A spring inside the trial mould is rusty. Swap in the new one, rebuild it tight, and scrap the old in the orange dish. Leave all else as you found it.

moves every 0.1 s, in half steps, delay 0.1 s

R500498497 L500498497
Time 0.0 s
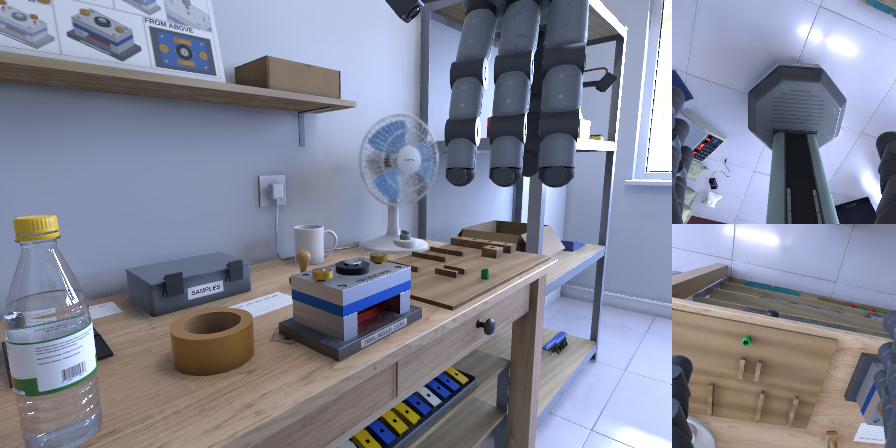C509 R586498416499600500449499414126t500425645i523574647m500574647r477574647e656399412 L527499315500600499551501586126t500576645i523426647m500426647r477426647e508403247

B504499496
B513496487
B525492476
B537489466
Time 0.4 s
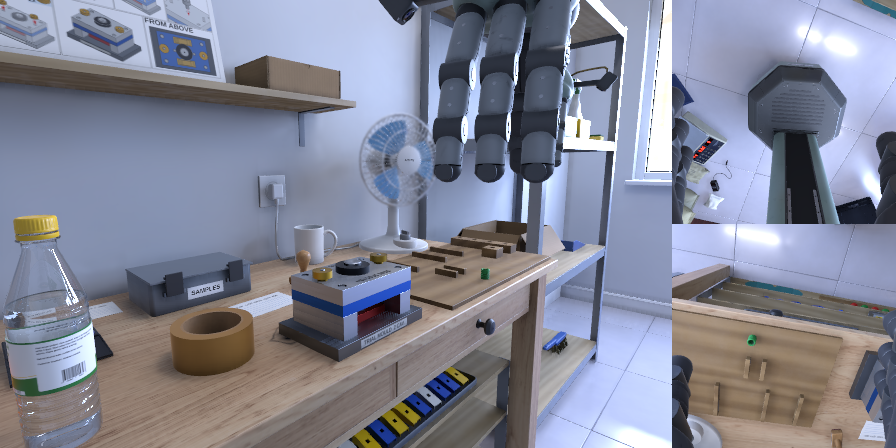C509 R587497419499600500447499415126t500425645i523574647m500574647r477574647e657399413 L526499319499600500553501585126t500576645i523426647m500426647r477426647e506403251

B545486458
B548484454
L503500500 B546484455
B541486460
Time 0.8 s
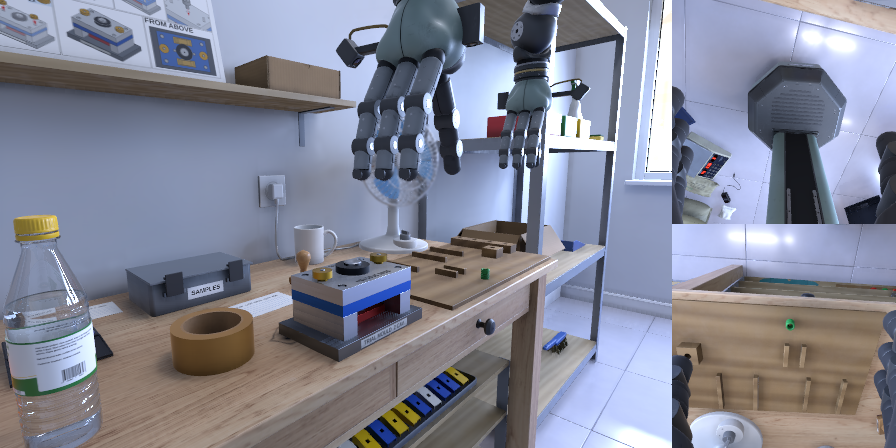C509 R590499440500600499436499423126t500425645i523574647m500574647r477574647e659399423 L517500349500600499564501577126t500576645i523426647m500426647r477426647e490403280

B534489467
B523493477
B511497489
hold
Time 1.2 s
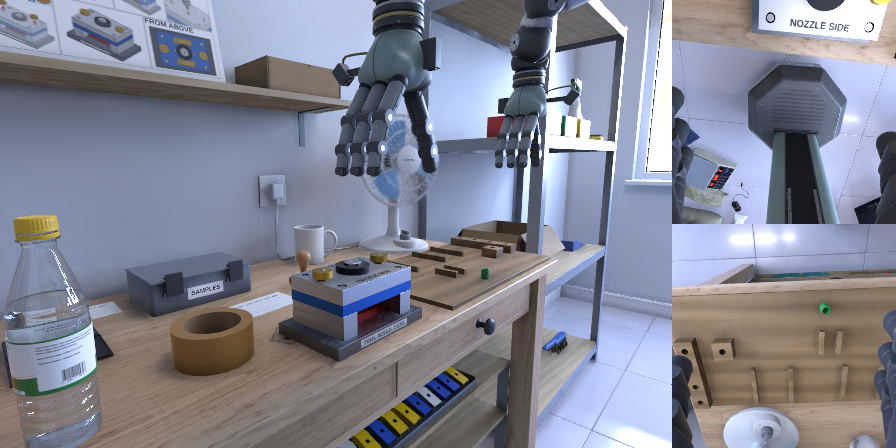C509 R596499453499600499430499429126t500425645i523574647m500574647r477574647e664399431 L515499369499600499571501571126t500576645i523426647m500426647r477426647e480403306

hold
hold
hold
hold
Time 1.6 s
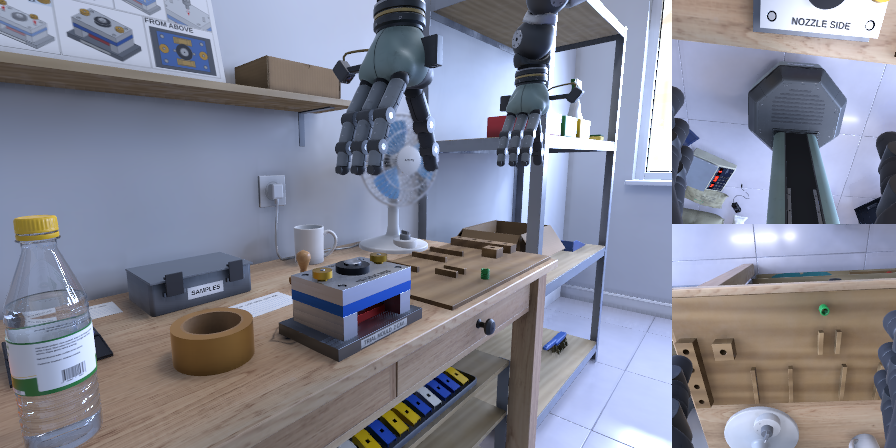C509 R596498452499600500430499429126t500425645i523574647m500574647r477574647e664399431 L515499367499600499570501571126t500576645i523426647m500426647r477426647e480403307

hold
hold
hold
hold
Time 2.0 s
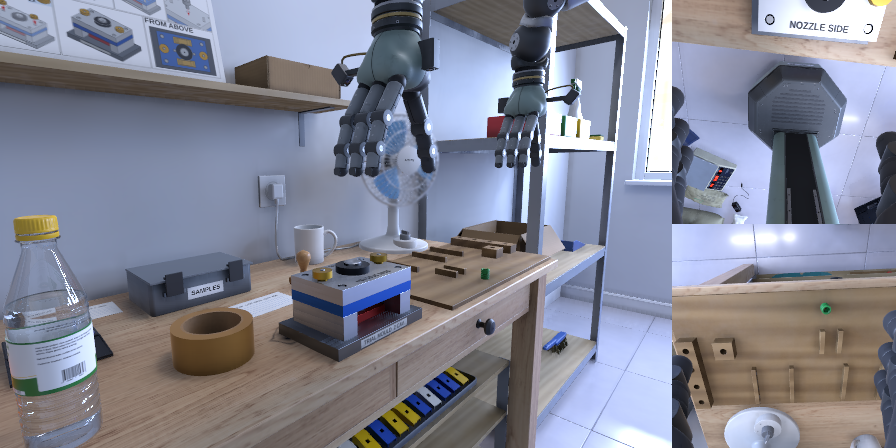C509 R596498453499600500430499429126t500425645i523574647m500574647r477574647e663399432 L515499368499600499570501571126t500576645i523426647m500426647r477426647e480403307

hold
hold
R503498500500502500500
R506498499499504502500
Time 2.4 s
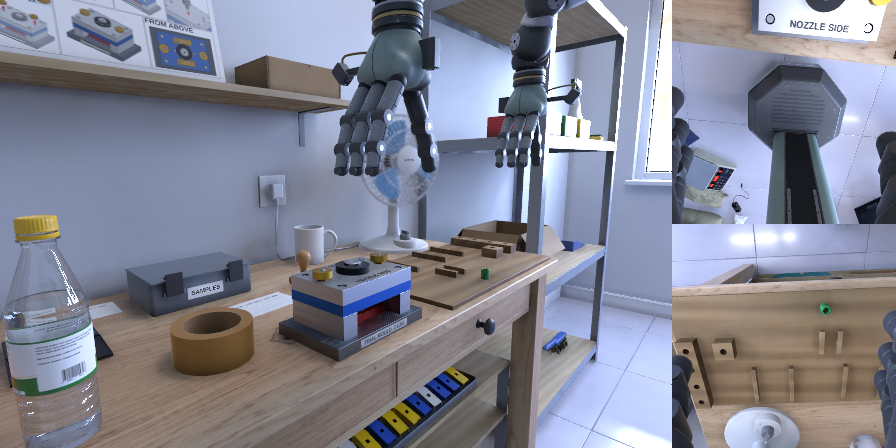C509 R596498453499600500430499429126t500425645i523574647m500574647r477574647e663399432 L515499368499600499570501571126t500576645i523426647m500426647r477426647e480403307

R510496497498506503500
R514496498498510503500e514504495
R517498498495512504500e516504495
R517500498494514505500e522508494
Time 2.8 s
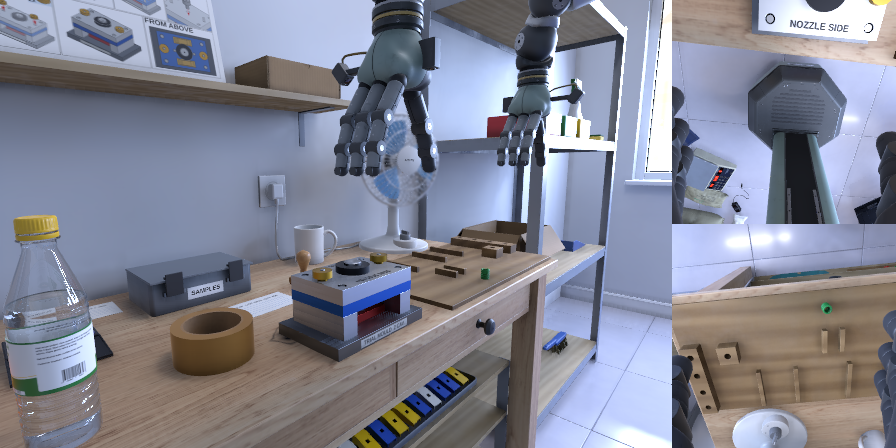C509 R598498453497600498425496433126t500425645i523574647m500574647r477574647e667400431 L515499368499600499570501571126t500576645i523426647m500426647r477426647e480403307

R518500499494516505500e525512494
R520500498492516507500e531516493
R522500494491518508500e532518492
R522504492488520509500e533522493
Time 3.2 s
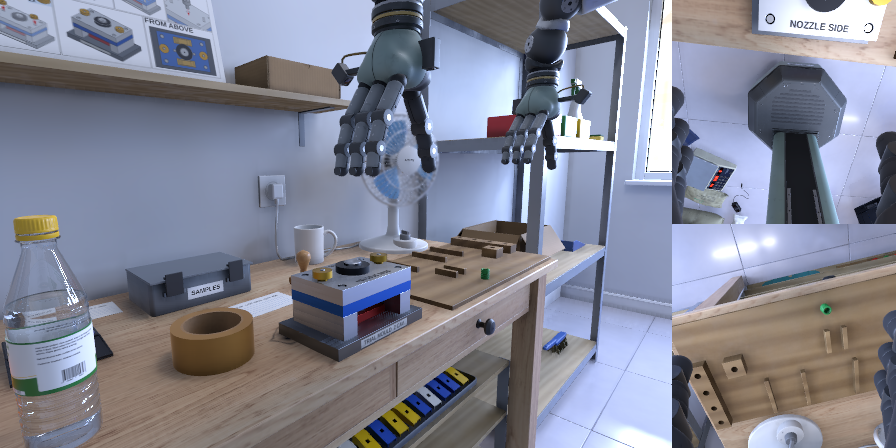C509 R602498453491599492419488443126t500425645i523574647m500574647r477574647e673403429 L515499368499600499570501571126t500576645i523426647m500426647r477426647e480403307

R519506489488520509500e535528494
R514508488487520510500e536534495
R513510487484522511500e535538497
R508512486483520512500e537544498
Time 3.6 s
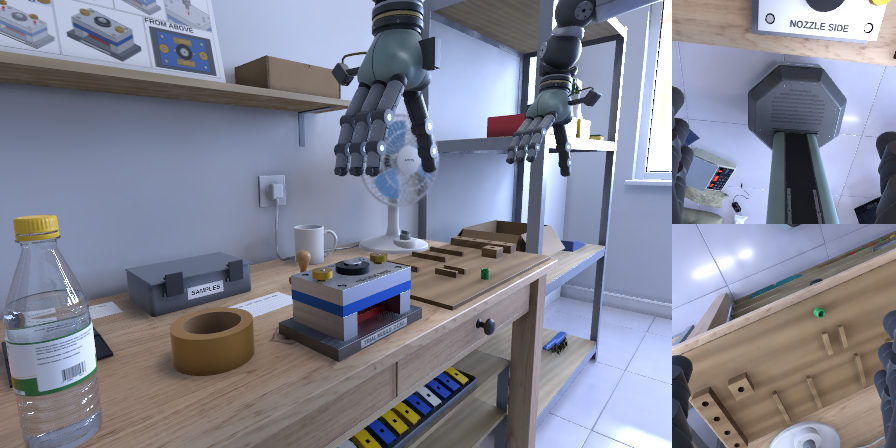C509 R606500451482597484412477458126t500425645i523574647m500574647r477574647e682409427 L515499368499600499570501571126t500576645i523426647m500426647r477426647e480403307

R501516483482518514500
R493518482482518514500
R486520482482516517500e526562505
R478522480482514517500e523574510
